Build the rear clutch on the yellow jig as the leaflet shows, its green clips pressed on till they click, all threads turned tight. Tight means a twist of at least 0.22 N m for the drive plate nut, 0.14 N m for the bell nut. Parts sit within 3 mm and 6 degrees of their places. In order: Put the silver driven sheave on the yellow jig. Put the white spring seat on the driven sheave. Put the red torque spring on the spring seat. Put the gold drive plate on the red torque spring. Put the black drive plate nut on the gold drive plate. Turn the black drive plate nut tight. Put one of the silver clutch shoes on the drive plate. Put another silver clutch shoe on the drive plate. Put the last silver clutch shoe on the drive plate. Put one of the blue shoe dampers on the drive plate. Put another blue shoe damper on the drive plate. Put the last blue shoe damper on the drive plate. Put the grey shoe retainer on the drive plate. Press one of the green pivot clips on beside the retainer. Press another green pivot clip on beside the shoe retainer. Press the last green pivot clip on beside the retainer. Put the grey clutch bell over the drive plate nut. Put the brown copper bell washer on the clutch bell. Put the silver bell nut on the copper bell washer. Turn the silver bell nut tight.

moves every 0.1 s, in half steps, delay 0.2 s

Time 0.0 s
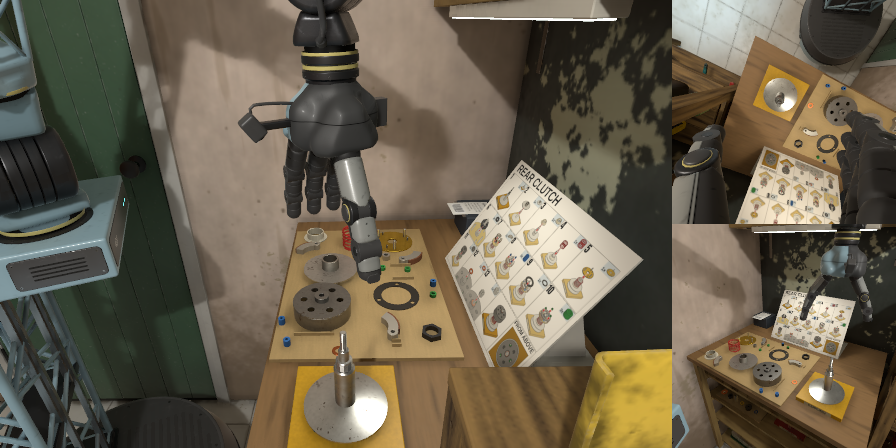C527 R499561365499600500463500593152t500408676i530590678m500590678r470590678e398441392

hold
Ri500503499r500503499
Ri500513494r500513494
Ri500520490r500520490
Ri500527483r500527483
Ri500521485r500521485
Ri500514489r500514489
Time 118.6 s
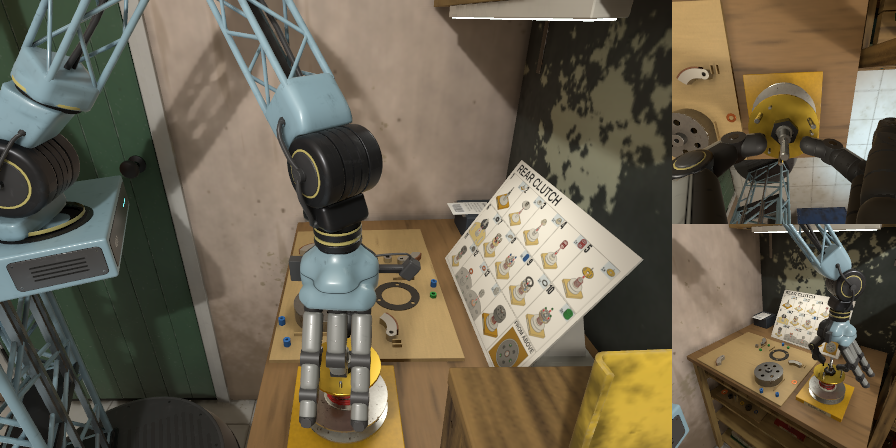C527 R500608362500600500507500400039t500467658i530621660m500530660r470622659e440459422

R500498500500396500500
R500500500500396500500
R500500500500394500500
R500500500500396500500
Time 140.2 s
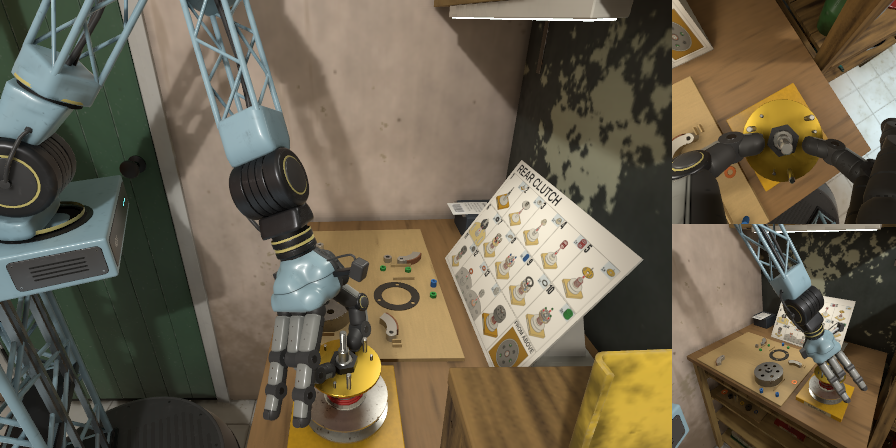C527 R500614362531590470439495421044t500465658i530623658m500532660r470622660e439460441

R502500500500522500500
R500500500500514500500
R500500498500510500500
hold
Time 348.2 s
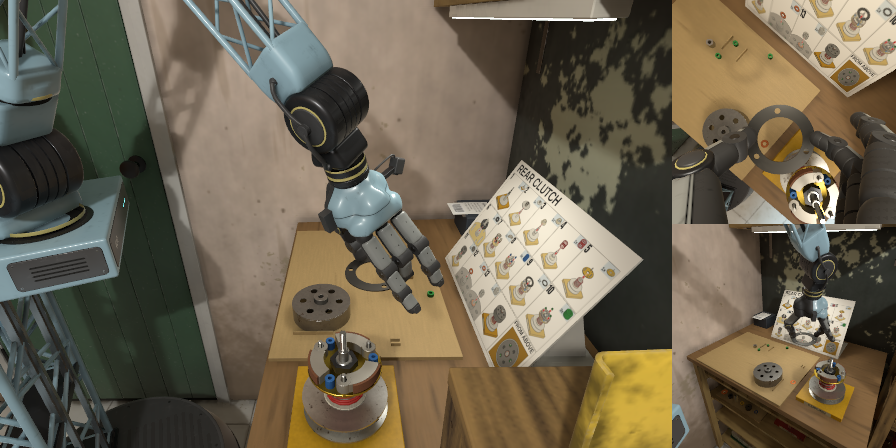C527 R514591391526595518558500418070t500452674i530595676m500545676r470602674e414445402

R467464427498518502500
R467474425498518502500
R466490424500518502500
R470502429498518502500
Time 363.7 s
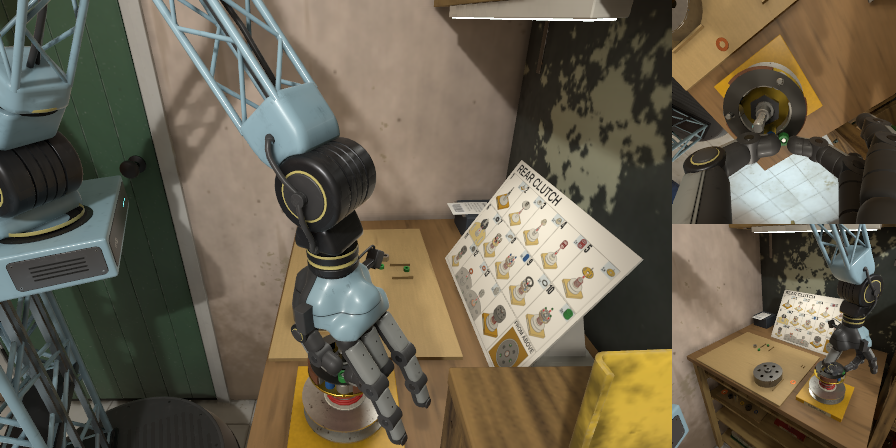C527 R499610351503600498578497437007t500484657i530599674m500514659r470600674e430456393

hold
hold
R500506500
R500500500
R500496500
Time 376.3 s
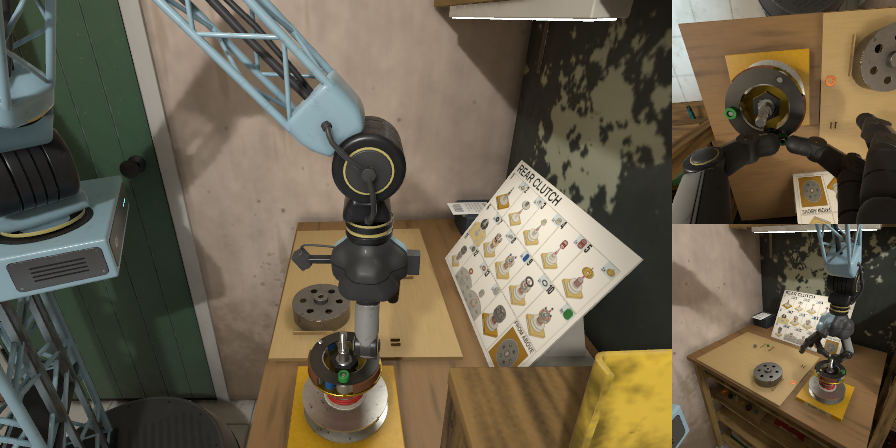C527 R510608367500600503515497599007t500483658i530601673m500512660r470600673e424460373

hold
hold
hold
hold
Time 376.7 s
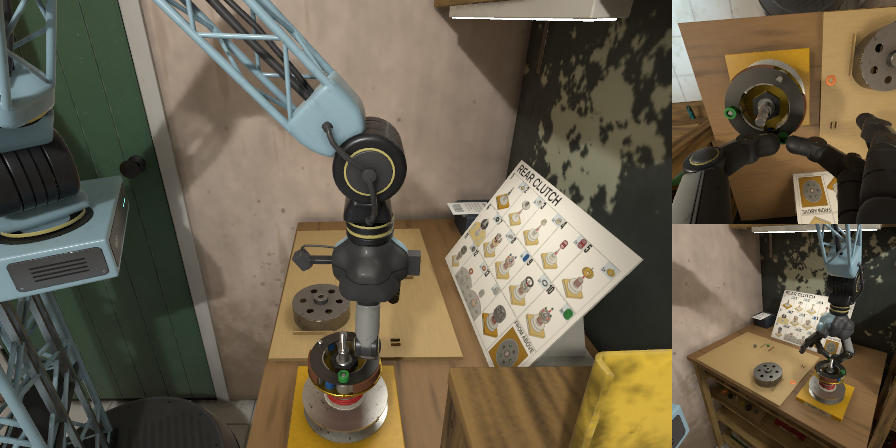C527 R510608367500600503515497599007t500483658i530601673m500512660r470600673e424460373

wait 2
R498500500
R498502500
R498506500
R498508500
R498508500
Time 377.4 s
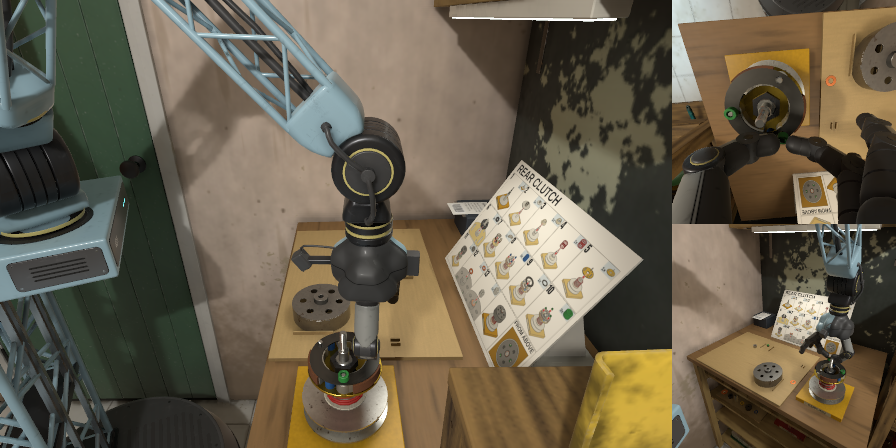C527 R509609367500600503515497599007t500483658i530601673m500512660r470600673e425460373

R500506500
R500506500
hold
R500500500
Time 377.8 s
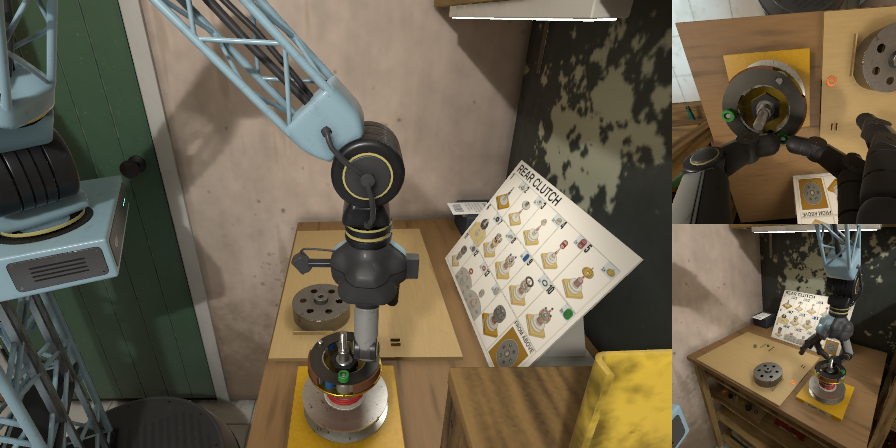C527 R510610367500600503515497599007t500483658i530601673m500513660r470600673e425461373

hold
hold
hold
hold
hold
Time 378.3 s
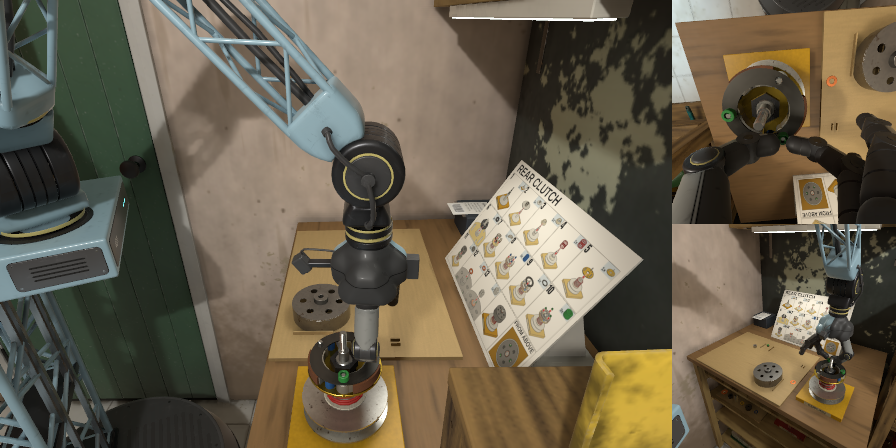C527 R509610367500600503515497599007t500483658i530601673m500513660r470600673e425461373

R500504500t500505497i500501500m500493496r500501500
R500510500t500509495i500502499m500486492r500503499
R500512500t500514492i500501500m500479487r500501500
R500516500t500515491i500497502m500477486r500497501
Ri500495503r500496502
Ri500495503r500495502
Rt500514492i500496502r500496502
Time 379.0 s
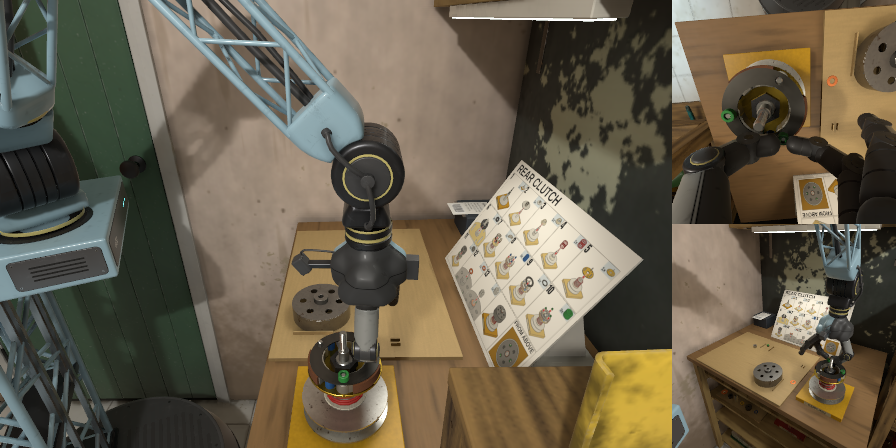C527 R509610367501600503515497599007t500483657i530601673m500513660r470600674e425461373

hold
hold
R500508500
R500502500
R500496500i500498500r500499501
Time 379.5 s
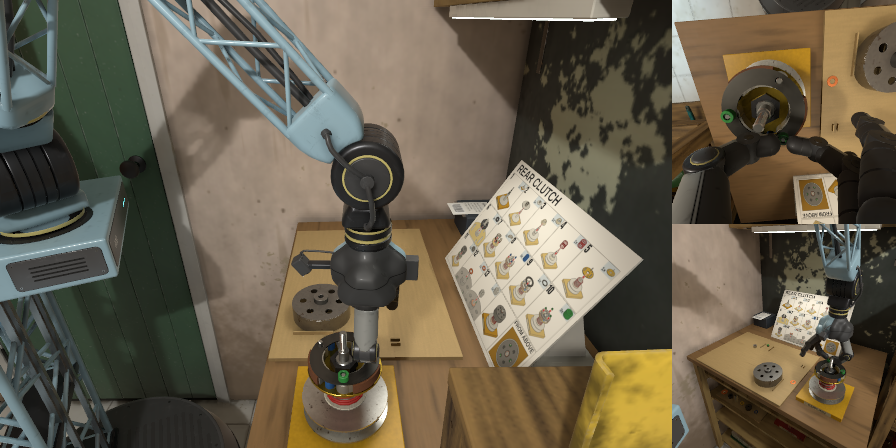C527 R509610367501600503515497599007t500483658i530596676m500513660r470596676e425461373

R500494500
R502494500
hold
hold
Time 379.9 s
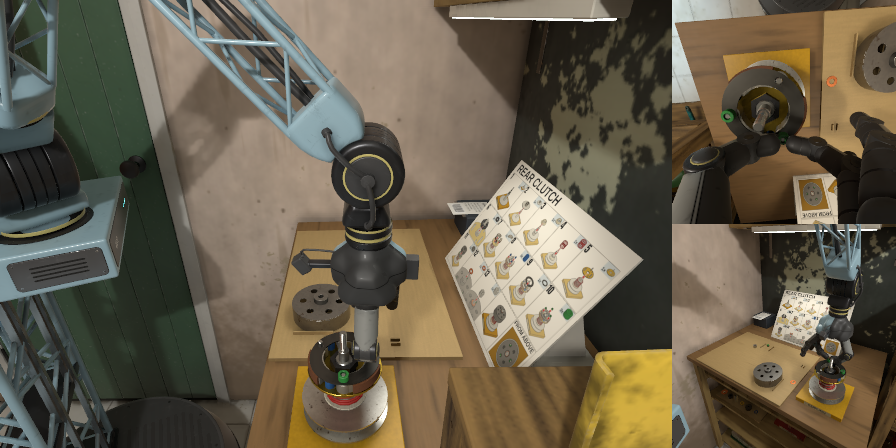C527 R509610367500600503515497599006t500483659i530594676m500513661r470595677e425461373

hold
hold
R500500500
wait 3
R500496500t500509494m500485491
Rt500502499m500497499
R502494500t500499500m500501500
hold
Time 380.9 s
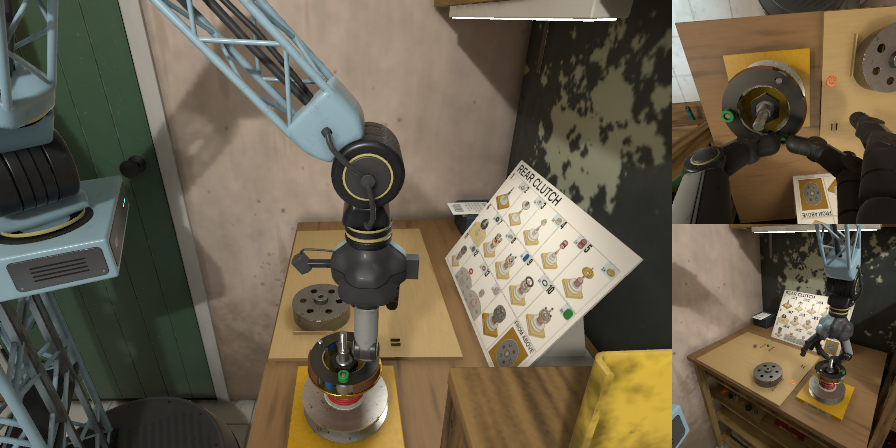C527 R509610367500600503515497599006t500483659i530594676m500512661r470595677e425461373

R500498500t500498500m500502500
Rt500497500i500509496m500504500r500508496
Rt500497500i500516491m500505500r500517491
Ri500517491m500503499r500517490
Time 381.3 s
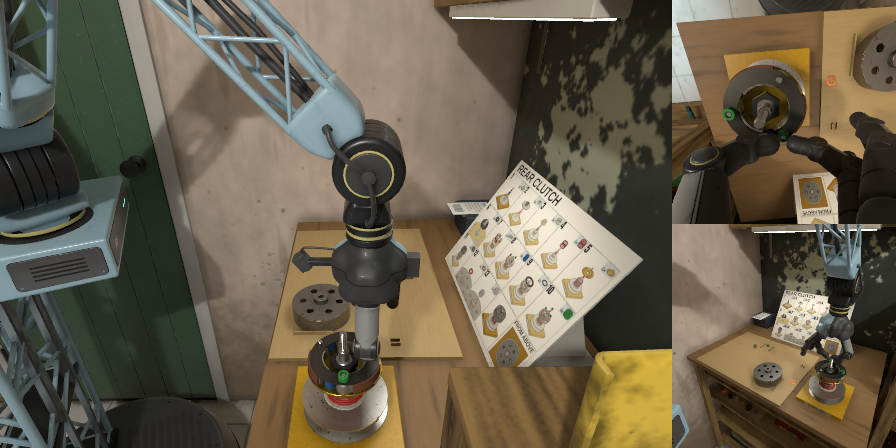C527 R510609367500600503515497599010t500482658i530596675m500515661r470597676e425460373

Ri500516490r500513491
R500492500i500513491r500506495
R500478500500498500500i500511491r500507494
R503462514500490500500
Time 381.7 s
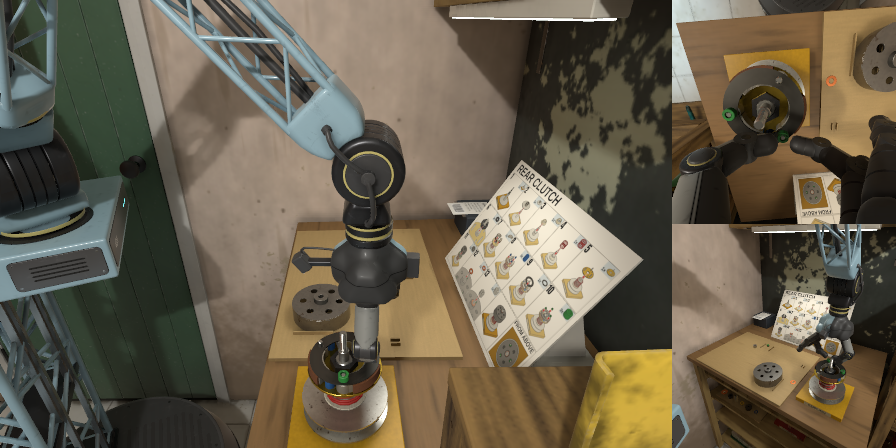C527 R509609367500600503515497599014t500480658i530617663m500517660r470611668e425460373

R510448537500478500500
R523452565500466500500t500497500i500502498m500504500r500515487
R531468591500458500500
R537492609500456500500m500503500
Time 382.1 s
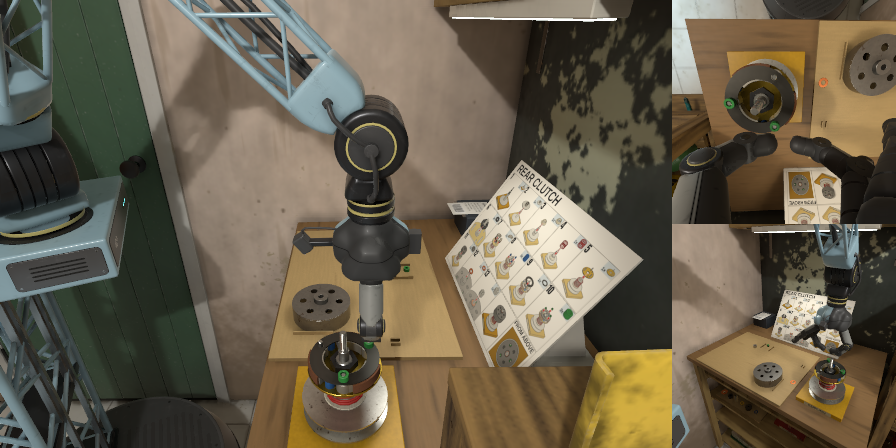C527 R512600373500600503502497600016t500479658i530624657m500518660r470614666e422457376

R538506614500454500500
R538518612500454500500r500505496
R538526612500454500500r500505496
R537534611500456500500r500503497
